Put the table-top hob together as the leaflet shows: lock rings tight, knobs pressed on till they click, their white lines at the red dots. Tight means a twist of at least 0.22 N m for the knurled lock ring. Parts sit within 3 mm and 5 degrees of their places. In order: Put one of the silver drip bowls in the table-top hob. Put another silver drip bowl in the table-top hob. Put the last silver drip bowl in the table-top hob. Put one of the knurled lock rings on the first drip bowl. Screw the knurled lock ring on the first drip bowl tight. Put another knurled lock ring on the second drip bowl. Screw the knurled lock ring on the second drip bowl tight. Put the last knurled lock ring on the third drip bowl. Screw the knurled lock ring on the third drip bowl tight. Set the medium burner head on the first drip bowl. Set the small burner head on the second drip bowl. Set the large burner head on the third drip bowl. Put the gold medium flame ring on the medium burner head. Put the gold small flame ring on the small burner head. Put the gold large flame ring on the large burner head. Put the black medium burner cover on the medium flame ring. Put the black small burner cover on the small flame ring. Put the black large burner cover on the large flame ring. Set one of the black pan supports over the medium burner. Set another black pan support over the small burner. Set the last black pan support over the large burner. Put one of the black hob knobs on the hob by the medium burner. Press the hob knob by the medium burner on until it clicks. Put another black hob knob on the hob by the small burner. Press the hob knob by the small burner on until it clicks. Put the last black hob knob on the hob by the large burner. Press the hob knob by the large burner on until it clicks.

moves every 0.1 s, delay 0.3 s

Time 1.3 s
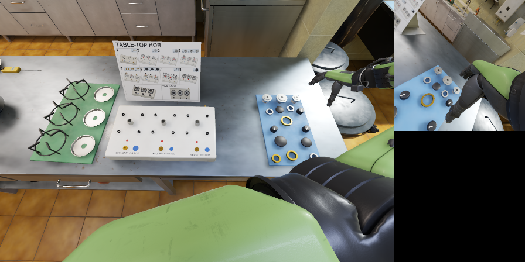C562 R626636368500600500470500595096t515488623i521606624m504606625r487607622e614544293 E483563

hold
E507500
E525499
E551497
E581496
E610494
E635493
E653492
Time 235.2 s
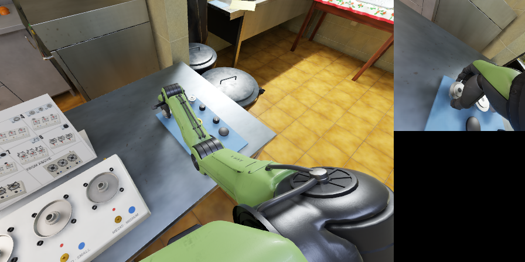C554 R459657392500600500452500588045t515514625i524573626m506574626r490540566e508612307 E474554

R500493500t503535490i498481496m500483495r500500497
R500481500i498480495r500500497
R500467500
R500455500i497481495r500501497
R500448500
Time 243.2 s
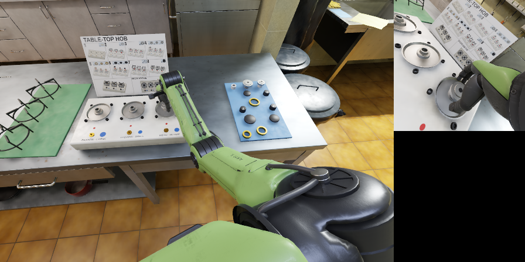C554 R460643391500600500452500588064t515507624i524585626m506586625r490540564e508611308 E474554

R500459500
R499456498
R498462495499499500500
R497474494
R498487497500499500500
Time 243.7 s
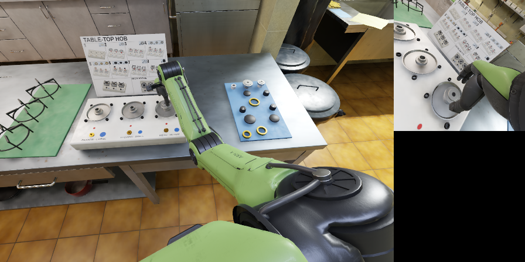C554 R460628391500600501452499588063t515508624i524586626m506586625r490540566e506607312 E474554

hold
hold
hold
B502500497
B508500490
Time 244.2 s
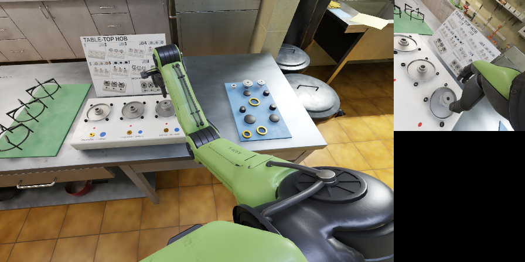C554 R459619390500600500451500587063t515508624i524586626m506586625r490540566e504605313 E474554

B516500479
R500502502 B524499468
B532499457
R501502502 B540498449
B546498440
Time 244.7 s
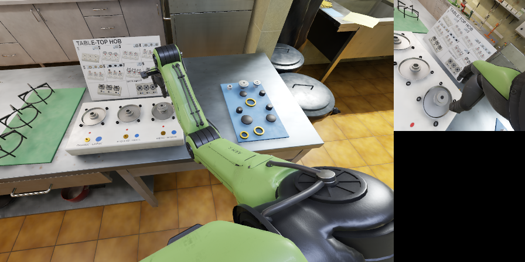C554 R459619390500600500451500587063t515508624i524586626m506586625r490540566e504605314 E474554

R501501501 B551497433
B555496427
B558496422
R501500501 B559496422
B559496421
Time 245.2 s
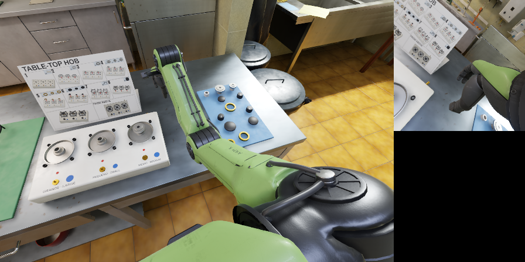C554 R460619390500600500451500587063t515508624i524586626m506586625r490540566e505605313 E474554

R501499500500500500500 B558496422
B556496424
B553496429
B548497436
B542497445
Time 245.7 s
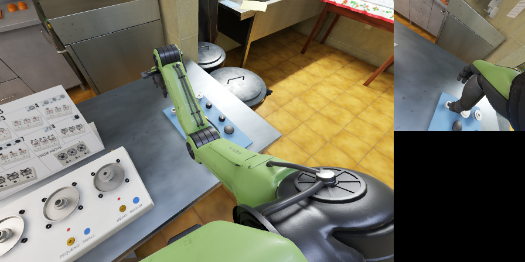C554 R460619390500600500451500587063t515508624i524586626m506586625r490540566e505605313 E474554

R500499498 B535498453
B528498464
R500499498 B520499475
R500499499 B512499486
R499499498
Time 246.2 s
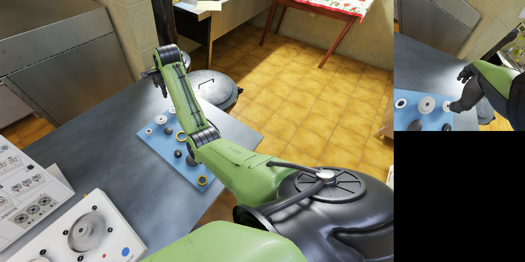C554 R460620389500600500451500587063t515508624i524586626m506586625r490540566e505605312 E474554

hold
hold
hold
hold
hold
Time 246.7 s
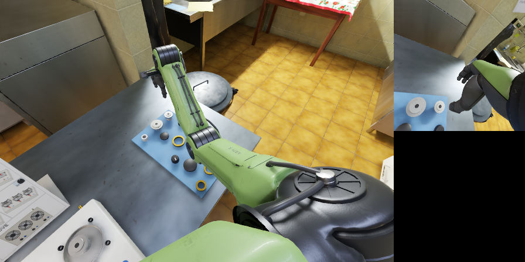C554 R459619390500600500451500587063t515508624i524586626m506586625r490540566e504605313 E474554

hold
hold
R502509498t500501500m500499500 B500500500
R505520497500501500500t500508500i499497500m500496500r500500499
R506531497t500503500i500497500m500497500r500499500
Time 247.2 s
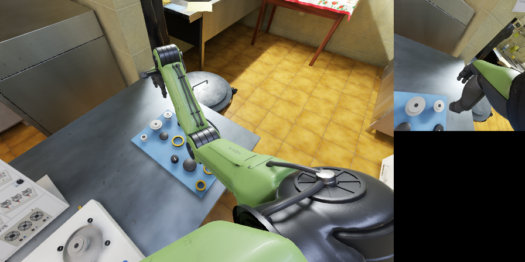C554 R460619389500600500451500587063t515508624i524586626m506586625r490540566e504605313 E474554

R504537497t500508500i500496500m500496500r500500499
R503541498t500498500i500499500m501500500r500500501
R501541499
R500535500m500501500
R500528500
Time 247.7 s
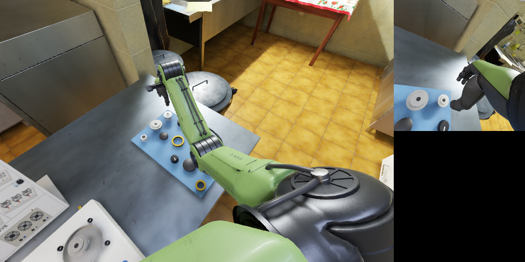C554 R462636388500600500452500588052t515515625i524582626m506582625r490540566e508612307 E474554

R501515500
hold
hold
hold
R500500500
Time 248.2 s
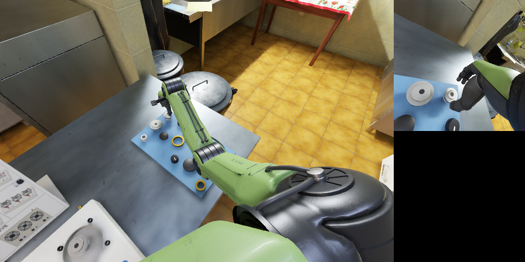C554 R462647388500600500452500588057t515511625i524582626m506583625r490540567e509614305 E474554

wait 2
R499509499
R498519498
R498523498
R499520500
R500512500
hold
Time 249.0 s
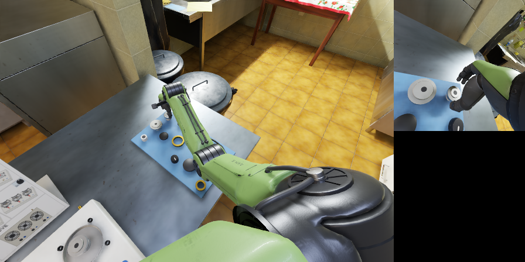C554 R461654387500600500452500588057t515511625i524582626m506583625r490540567e510615304 E474554

R500500500
hold
Rt500504500i500496500m500496500
Rt500512500i500488500m500488500
Rt500512500i500488500m500488500
Rt500511500i500487500m500488500
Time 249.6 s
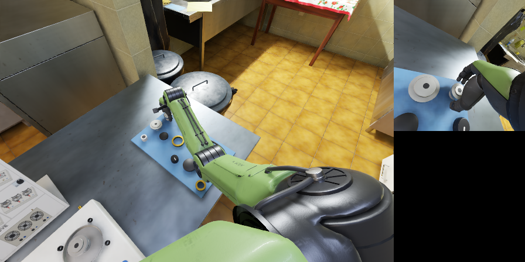C554 R461657387500600500452500588055t515512625i524582626m506582625r490540567e510616303 E474554

Rt500498500i500490500m500491500
Rt501512497i499494498m500495498r500500498
Rt502527492i498491496m500492495r500500497
Rt504538487i498487495m499488494r500500497
R500497500t503534488m499486494r500500497
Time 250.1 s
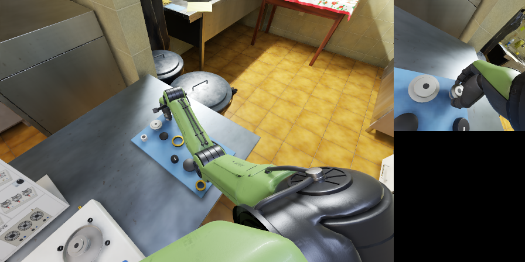C554 R461657388500600500452500588036t515517625i524568626m506569626r490540566e510616303 E474554

R500487500t503533489i498482495m499483494r500500497
R500474500r500500497
R500461500m500483494r500500497
R500451500
R499446500r500501497
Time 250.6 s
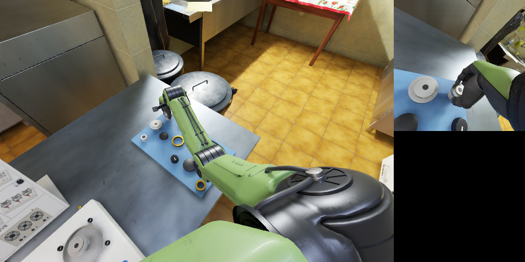C554 R461652387500600500452500588034t515522624i524570625m505571625r490540561e510615304 E474554

R499446500
R499452500
R499461500r500501499
R499478500
R500492500
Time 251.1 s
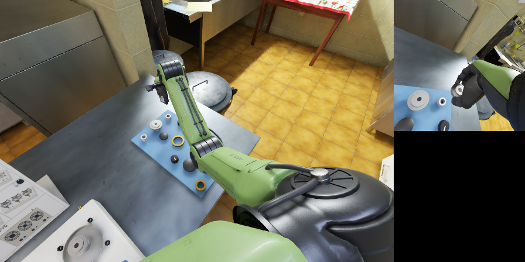C554 R461625388500600500452500588034t515522624i524570625m506571625r490541557e506609310 E474554

Rr500501499
hold
hold
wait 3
R499500499
hold
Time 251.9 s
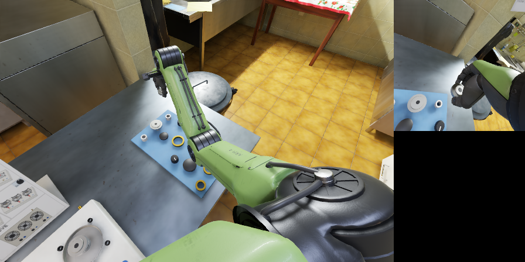C554 R461619387500600500452500588034t515522624i524570625m506571625r490543556e505606312 E474554

hold
R500500500
B498500503
B492500510
B483500521
R499498498 B474499532
B465499542
B457498551
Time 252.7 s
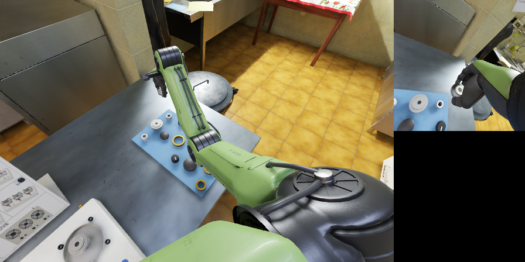C554 R461620387500600500452500588034t515522624i524570625m506571625r490543556e505606309 E474554

R501499498500500500500 B451498559
R500499498 B445497567
B441496573
B438496578
R500499499 B437495578
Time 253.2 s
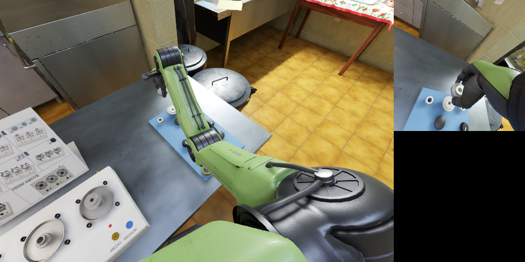C554 R461620387500600499452500588034t515522624i524570625m506571625r490543556e504606308 E474554

B435495580
B436495578
B438496574
B442496571
B447496566
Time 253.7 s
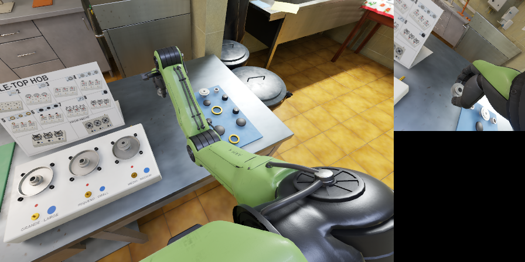C554 R461620387500600499452500587034t515522624i524570625m506571625r490543556e504606308 E474554

B453497558
B460498548
R501501501 B468498539
B476498530
R500501502 B485499518
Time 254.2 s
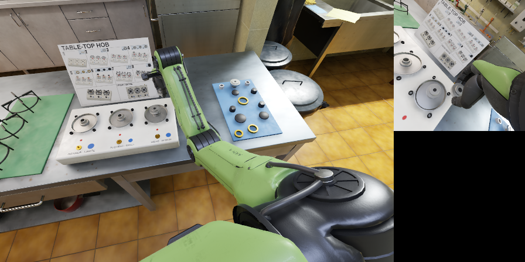C554 R461619388500600500452500587034t515522624i524570625m506571625r490543556e505606310 E474554

R500501502 B495499508
B508499513
B522500530
R497502503 B534501550
B539502560
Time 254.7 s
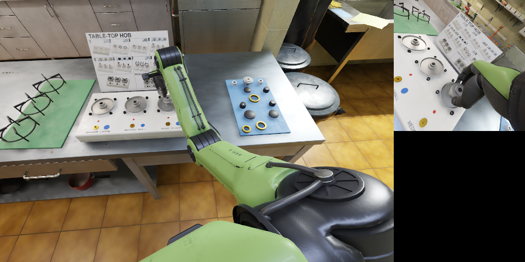C554 R461619388500600500452500588034t515522624i524570625m506571625r490543556e504607313 E474554

R495502502 B537502555
B527501540
R503497496 B513500520
R505496495
R505496496
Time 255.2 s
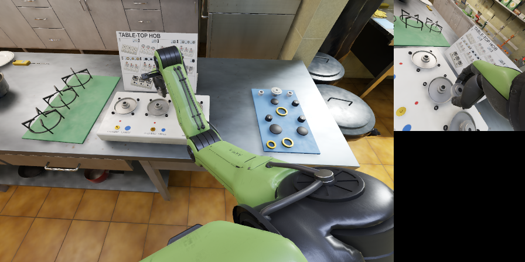C554 R461620387500600499452501587034t515522624i524570625m506571625r490543556e505606311 E474554

hold
hold
hold
hold
hold
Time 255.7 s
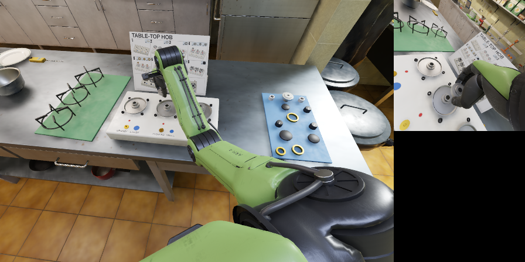C554 R461619387500600500452500588034t515522624i524570625m506571625r490543556e505607312 E474554

hold
hold
hold
R500508503
R500516506500501500500
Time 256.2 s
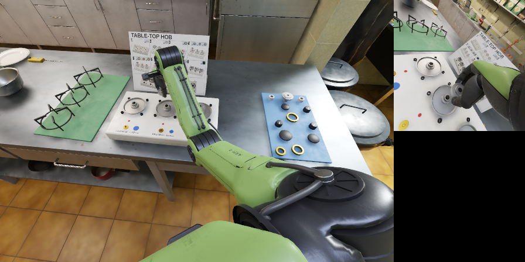C554 R461619387500600500452500588034t515522624i524570625m506571625r490543556e505606312 E474554

R500525507
R500530507
R500529504
R500522502
R500513500
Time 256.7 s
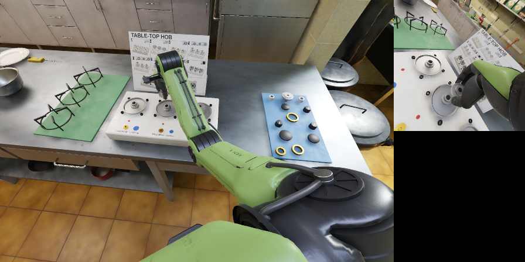C554 R461627390500600499453501588034t515522624i524570625m506571625r490543556e506608311 E474554

hold
hold
hold
hold
hold
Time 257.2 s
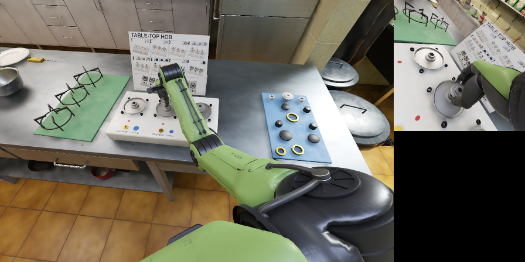C554 R461636390500600500453500588034t515522624i524570625m506571625r490543556e507610309 E474554

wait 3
R501499501
R501499501500500500500
hold
hold
R500501500
R499503500
R500505500
R500505500
R500506500
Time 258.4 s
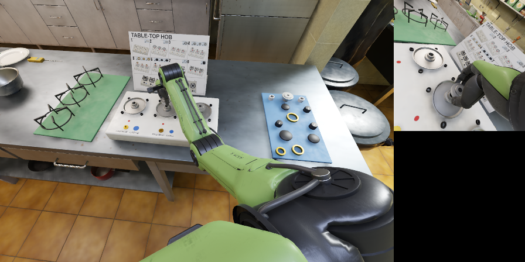C554 R461636391500600500453500588034t515522624i524570625m506571625r490543556e507610309 E474554

R500506500
R500505500
R500505500t502533489i497481495m500483494
R500506500
R500506500
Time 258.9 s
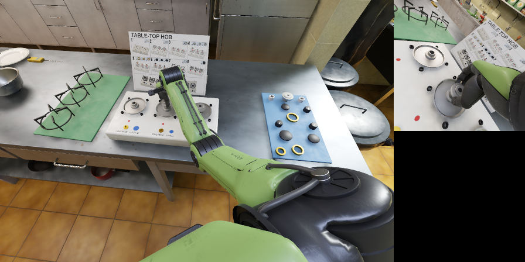C554 R461639391500600500453500588034t515522624i524570625m506571625r490543556e508610309 E474554

R500505500
R500505500
R500504500
hold
hold
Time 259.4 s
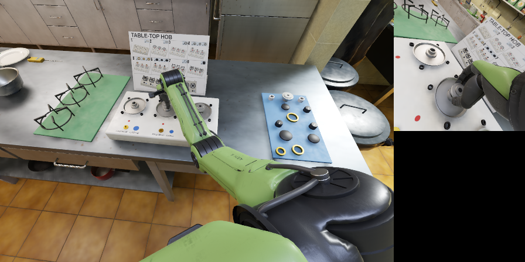C554 R461642391500600500453500588034t514522624i523570626m506571625r490543556e508611308 E474554

R500501500t502526493i499486496m500487496
Rt501509499i500495499m500496499
Rt500499500i500501500m500501500
Rt500498500i499502500m500502500
Rt500498500i499504500m500503500
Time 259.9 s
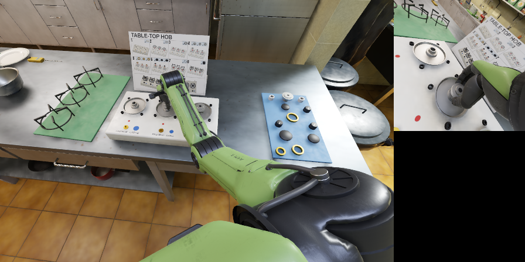C554 R461642391500600500453500588035t514521624i523570626m506571625r490543556e508611308 E474554

Rt500497500i500504500m500504500
Rt501492500i500510500m500510500r500498504
Rt501493500i501508500m500507500r500499505
Rt501496500r500499505
Rr500499506
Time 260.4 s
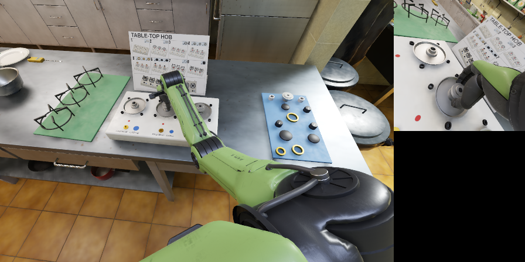C554 R461643391500600500453500588047t514515624i523577626m506577625r490542557e508611308 E474554

R500498500
R500488500r500499504
R500476500
R500464500t500501500
R501457500
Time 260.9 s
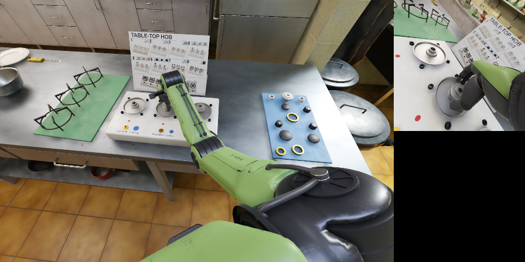C554 R461641391500600500453500588055t515511624i524582626m506582625r490540565e508611309 E474554

R502458501500501500500
R504466502500502500500
R503480501
hold
hold
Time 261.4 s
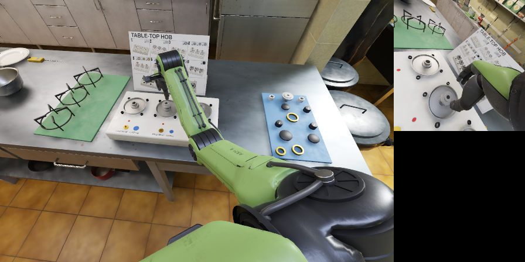C554 R462621391500600500454500589055t515512624i524582626m506582625r490540566e506605313 E474554

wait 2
R500500500 B499500499
B492500490
B480500472
R502498498 B467501452
R505496496 B459503438
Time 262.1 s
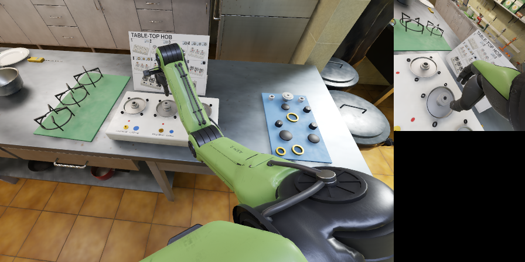C554 R462619391500600500454500589055t515512624i524582626m506582625r490540566e507604313 E474554

B456503435
B459503442
B467502454
B480501472
R497502502 B495501488
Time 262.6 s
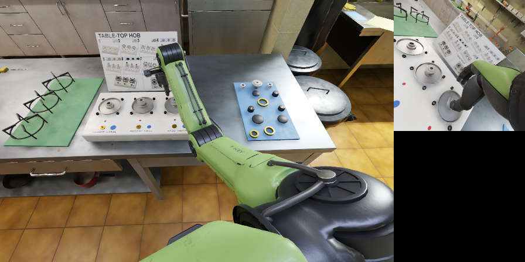C554 R462619392500600500454500589055t515512624i524582626m506582625r490540566e508604313 E474554

R497503503 B509501491
B521501482
R499502503 B532500469
B541499457
R502500502 B550498447
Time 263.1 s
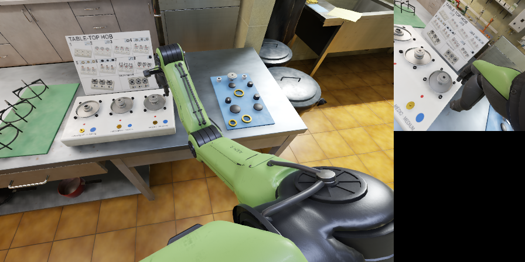C554 R462619392500600500454500589055t515512624i524582626m506582625r490540566e506605316 E474554

B557498440
B562497434
B566496429
R501501501 B568496428
R502500500 B568496429
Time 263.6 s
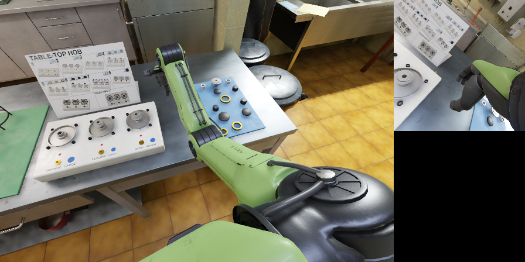C554 R463619392500600500454500589055t515512624i524582626m506582625r490540566e507604318 E474554

B566496430
B562496434
B556497441
B548498450
R501499498 B538498460
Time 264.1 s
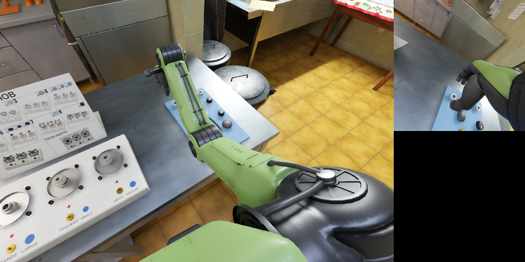C554 R463619392500600500454500589055t515512624i524582626m506582625r490540566e507604317 E474554

B528499469
R500498498 B518499482
hold
R499498498
hold
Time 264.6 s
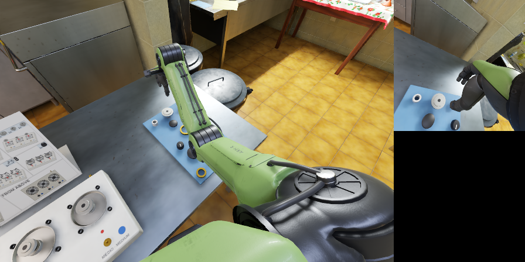C554 R463620391500600500454500589055t515512624i524582626m506582625r490540566e506604314 E474554

hold
hold
R499502501t500499500m500501500
R495509497500498500500t500491500i500509500m500509500
R492517492500497500500
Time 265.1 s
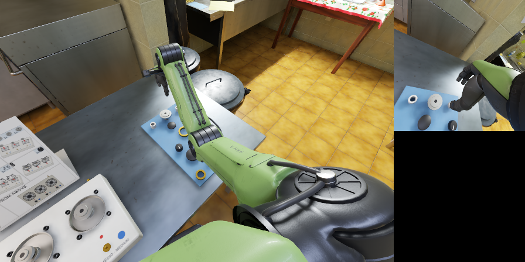C554 R462619392500600500454500589055t515512624i524582626m506582625r490540566e506604314 E474554

R491529491500496500500
R491538493500496500500
R494543496
R497542498
R499537499
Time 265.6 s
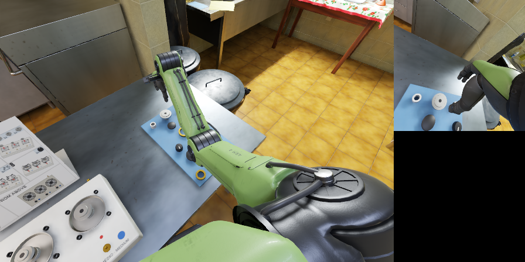C554 R459629389500600500450500587072t515504624i524590626m506590625r490540566e506609310 E474554

R500529499
R500515500
R501505500
hold
hold
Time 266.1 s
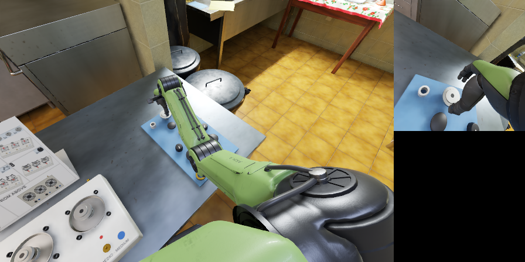C554 R458647388500600500449500586072t515503624i524591626m506590625r490540566e507613306 E474554

hold
R501509501
R501518502500501500500
R501522501
R501519500
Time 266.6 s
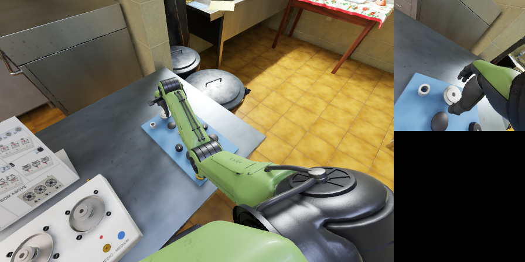C554 R458649388500600500449500586072t515503624i524591626m506590625r490540566e507613306 E474554

R501512500
R500504500
hold
hold
Rt500508500i500493500m500492500
